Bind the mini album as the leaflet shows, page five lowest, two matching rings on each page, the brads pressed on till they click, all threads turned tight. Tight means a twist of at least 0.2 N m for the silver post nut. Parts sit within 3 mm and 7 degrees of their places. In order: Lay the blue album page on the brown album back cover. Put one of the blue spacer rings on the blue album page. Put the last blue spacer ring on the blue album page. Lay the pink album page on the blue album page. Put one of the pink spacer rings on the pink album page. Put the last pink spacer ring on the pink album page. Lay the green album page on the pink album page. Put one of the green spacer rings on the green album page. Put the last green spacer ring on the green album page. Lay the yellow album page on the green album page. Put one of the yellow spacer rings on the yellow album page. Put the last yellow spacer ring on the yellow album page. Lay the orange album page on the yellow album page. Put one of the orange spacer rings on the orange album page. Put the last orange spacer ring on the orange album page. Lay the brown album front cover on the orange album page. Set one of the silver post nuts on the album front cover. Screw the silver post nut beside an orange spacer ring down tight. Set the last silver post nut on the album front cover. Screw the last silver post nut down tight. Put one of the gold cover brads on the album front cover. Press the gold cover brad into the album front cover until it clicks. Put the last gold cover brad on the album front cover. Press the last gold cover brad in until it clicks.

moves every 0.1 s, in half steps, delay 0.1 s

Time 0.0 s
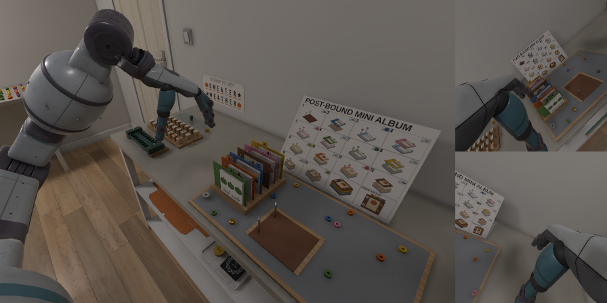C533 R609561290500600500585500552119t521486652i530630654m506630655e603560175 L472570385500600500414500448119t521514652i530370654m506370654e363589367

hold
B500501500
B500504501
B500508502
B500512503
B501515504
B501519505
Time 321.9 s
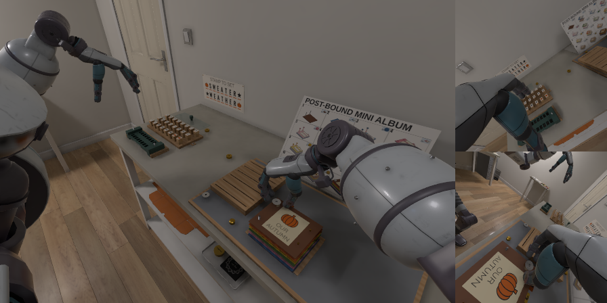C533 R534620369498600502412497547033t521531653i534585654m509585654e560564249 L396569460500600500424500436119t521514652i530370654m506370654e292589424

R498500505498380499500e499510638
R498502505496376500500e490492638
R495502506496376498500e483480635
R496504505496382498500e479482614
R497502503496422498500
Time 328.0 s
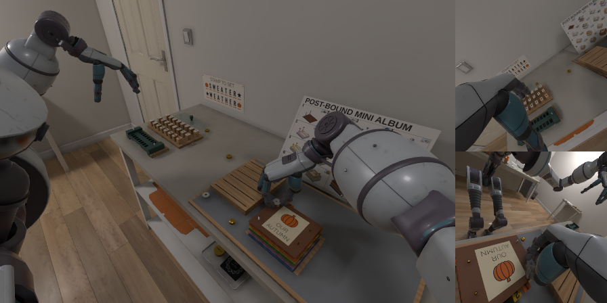C533 R534622370498600500403498526012t519542652i534574654m508575654e560564256 L396570460500600500423500436119t521514652i530370654m506370654e292589425

R501506498501518503500
R500506500499516502500
R498508499500516500500
R498506499500516500500
R501506498500520500500
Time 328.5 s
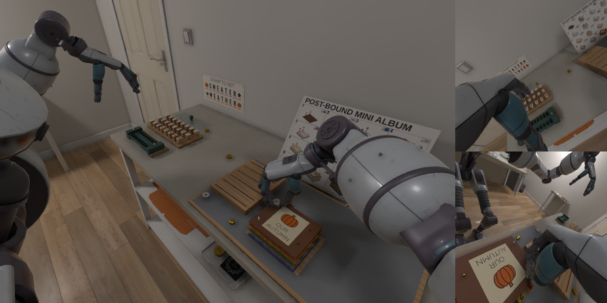C533 R534622370498600501408498538012t519542652i534574654m508575654e560564253 L396570460500600500423500436119t521514652i530370654m506370654e292589425

R500508500500530500500t512529489
R499508497502534501500
R499506497502526501500
R500506500501518503500
R500508500499516502500t514529488i496485494
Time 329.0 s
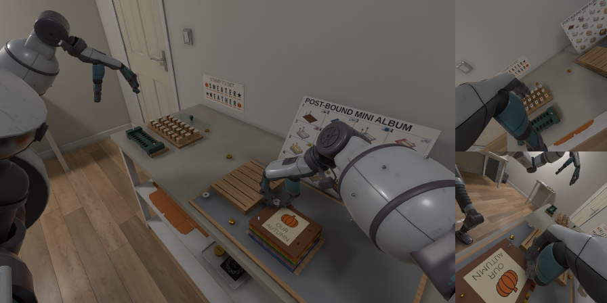C533 R534622370498600501418498558012t519542652i534574654m508575654e560564246 L396570460500600500424500436119t521514652i530370654m506370654e292589425

R498508499500516500500
R498506499500516500500
R500506500502516501500t514531488i497484494
R500506500502516501500
R498508499500516500500
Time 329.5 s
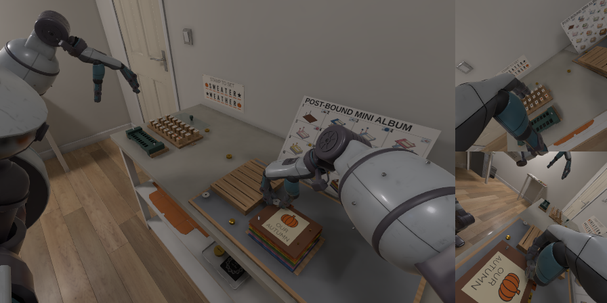C533 R534622369498600502426497568013t520542652i534575654m508575654e559563242 L396570460500600500423500436119t521514652i530370654m506370654e292589425

R498508499500516500500
R498506499499516502500
R500506500499514502500
R500506500502514501500
R498508499502516501500
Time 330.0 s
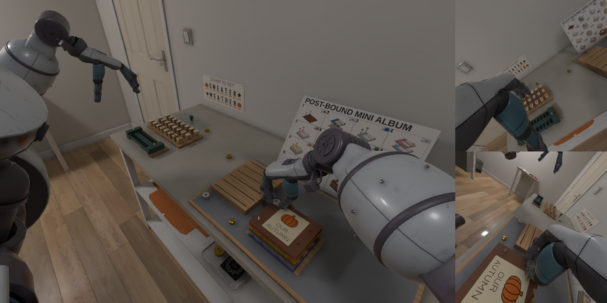C533 R534622369498600502435498576013t521542652i534575654m508575654e559563239 L396570460500600500424500436119t521514652i530370654m506370654e292589425

R498508499500516500500
R498506499500516500500
R502500501500496500500
hold
hold
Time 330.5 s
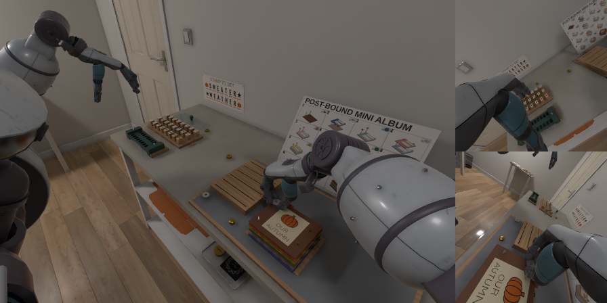C533 R534622369499600502437498577012t523542653i534575654m508574654e559563239 L396570460500600500424500436119t521514652i530370654m506370654e292589425

Rt510530488
hold
R500502500502508501500
R498506499502524501500t508529488
R498508499500536500500
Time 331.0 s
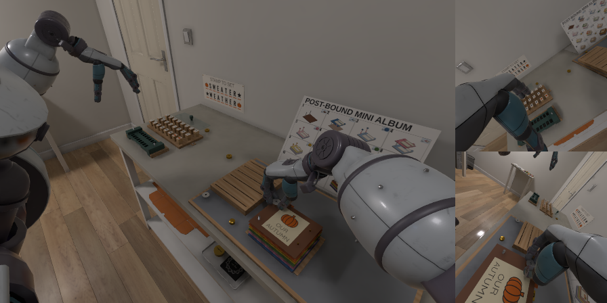C533 R534622369498600502442497581013t523542653i534575654m508574654e559562237 L396570460500600500423500436119t521514652i530370654m506370654e292589425

R500500500500498500500
hold
hold
Rt506529489m500488494
hold
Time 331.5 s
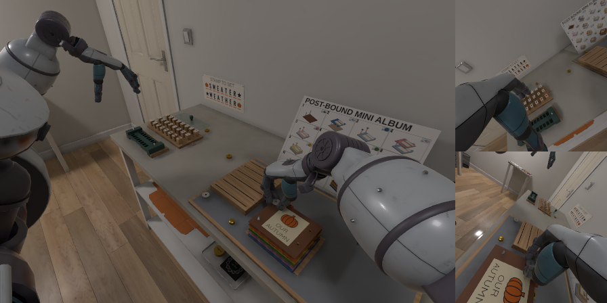C533 R534622369498600502440497580012t525542653i534575654m508573654e559563237 L396570460500600500423500436119t521514652i530370654m506370654e292589425

hold
R500502500500514500500
R500506500500528500500
R498506499501538498500t505528489
R498506499503540499500
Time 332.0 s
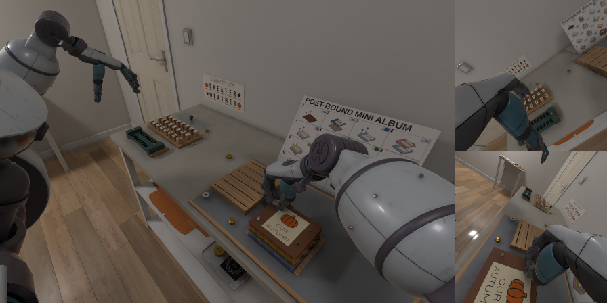C533 R534622369499600502454498589013t523542653i534575654m509575654e558562234 L396569459500600500423500436119t521514652i530370654m506370654e292589425

R500506500502540501500
R500508500502542501500
R499506502500542500500t510529489m499485493
R502502501500492500500
hold
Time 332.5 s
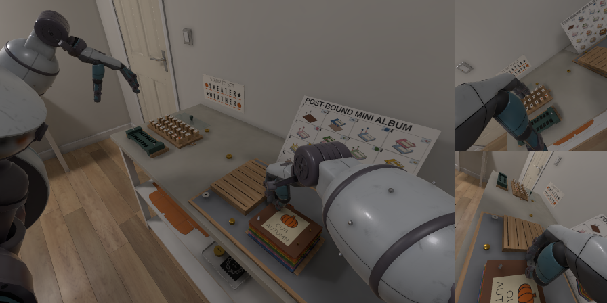C533 R533622369500600502481498598013t520542652i534574654m508576654e557559231 L396569459500600500423500436119t521514652i530370654m506370654e292589425

hold
hold
hold
R502502501500504500500
R500504500500518500500
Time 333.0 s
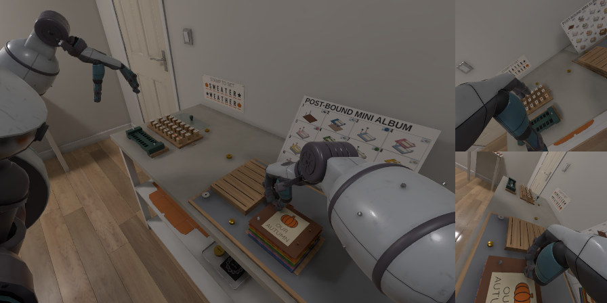C533 R534622369499600502470498595013t523542653i534575654m508574654e557560232 L396570460500600500424500436119t521514652i530370654m506370654e292589425

R500506500500532500500
R500506500502538501500
R500506500503540499500
R500506500501540498500
R499506502500538500500
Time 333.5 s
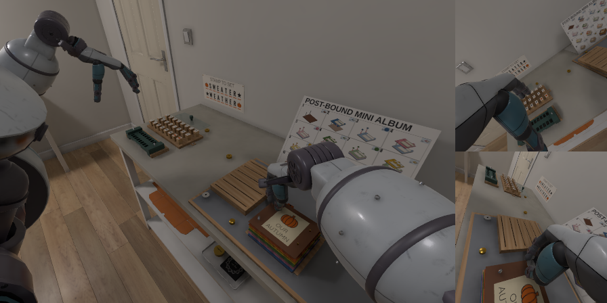C533 R533622369500600502499498600013t520542652i534574654m508576654e557558230 L396569459500600500424500436119t521514652i530370654m506370654e292589425

R502502501500494500500
hold
hold
hold
hold
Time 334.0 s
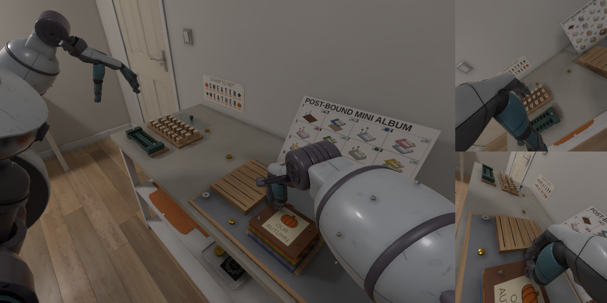C533 R533622369500600502495498600013t522542653i534574654m508575654e557558230 L396570460500600500424500436119t521514652i530370654m506370654e292589425

R500502500500500500500t507523492i497488495m500489495
R500502500500496500500t502508498i499496499m500496499
R500500500502494501500t500499500i500501500m500501500
R500500500502496501500
R500496500500498500500t500499500
R500490500500494500500i500501500m500501500
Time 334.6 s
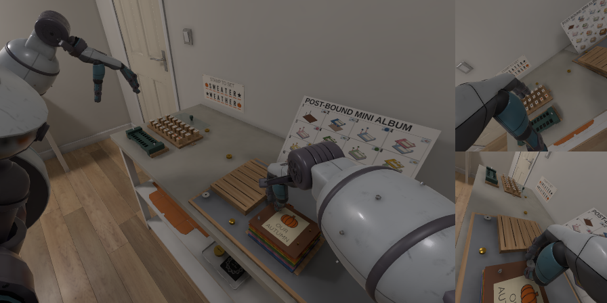C533 R533622369500600502491498600016t522540653i534576654m508577655e557558230 L396570460500600500424500436119t521514652i530370654m506370654e292589425

R502486501500474500500t500497500i500502500m500503500
R504488502502450501500t500493500i500507500m500507500e506534511
R504492502502434501500t500492500i499508500m501507500e509544524
R504500502500426500500i499506500
R503500503500422500500
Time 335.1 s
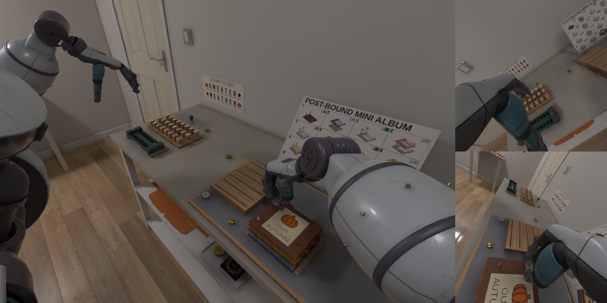C533 R534620369499600503462497592029t521534653i534582654m508583655e558564232 L396570460500600500424500436119t521514652i530370654m506370654e292589425

R500502504497414501500
R500502504497404501500e511522597
R500502504497396501500
R500500504498394499500e502508622
R498500505498394499500e496494621
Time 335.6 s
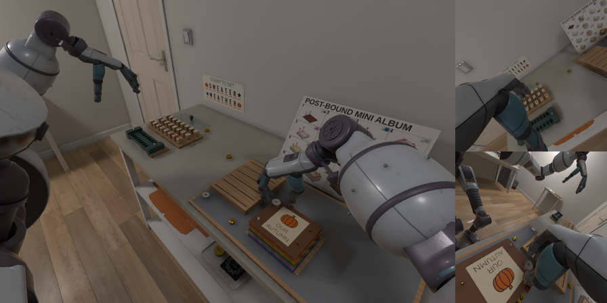C533 R534620370497600502404497527033t521531653i533585654m509585655e561572258 L396570460500600500424500436119t521514652i530370654m506370654e292589425

R496500505496396498500e490480619
R496502505496396498500e485482610
R497506503497396497500e482468604
R498504504497424497500e484460570
R499500502495464496500
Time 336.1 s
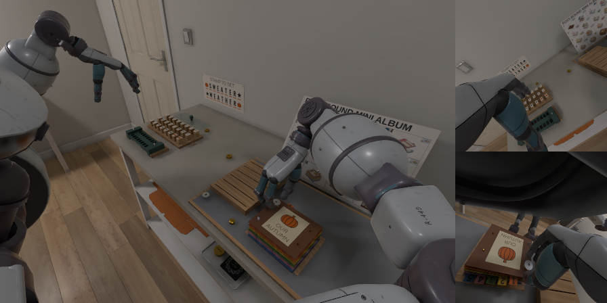C533 R533620371497600500420497440033t521531653i533585654m509585655e558565282 L396570460500600500424500436119t521514652i530370654m506370654e292589425

hold
hold
hold
R500500500500500500500
Rt500502500i500498500m500497500
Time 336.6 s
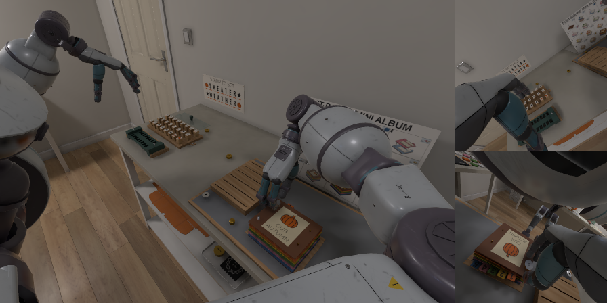C533 R534620371498600498425497434033t521531653i533585654m509585655e557564284 L396570460500600500423500436119t521514652i530370654m506370654e292589425

R501504498t500505500i500496500m500495500e500490496
R503508499m500496500e499484497
R503506499t500501500i500499500m500499499e498478499
R500506500t501509498i500496499m500495498e498482499
R500504500t500500501i500499500m500499500
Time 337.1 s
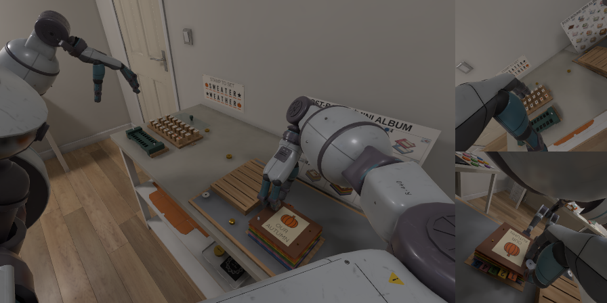C533 R534621370498600498425497434025t522535653i533581654m509580654e557561284 L396570460500600500424500436119t521514652i530370654m506370654e292589425

R500504500t500503500i500498500m500498500
Rt500509498i499495499m500496499
Rt501512496i499494498m500494497
R500502500t501508498i500495499m500495499
Rt500504500i500497500m500497500
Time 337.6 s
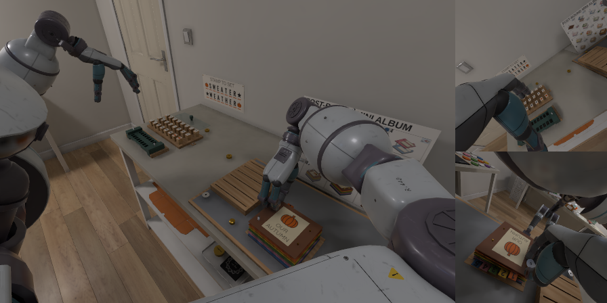C533 R534622370498600498425497434017t522541652i533579654m509577653e557561284 L396570460500600500424500436119t521514652i530370654m506370654e292589425

Rt500501500i500498500m500499500
R502502501t500499500i500499500
R502504501
Rt500499500i499500500m500500501
Rt500498500
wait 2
Rt501502500i500498499m500498498
R500500500t502513497i500492498m499493496
Rt503527491i499486496m499486494
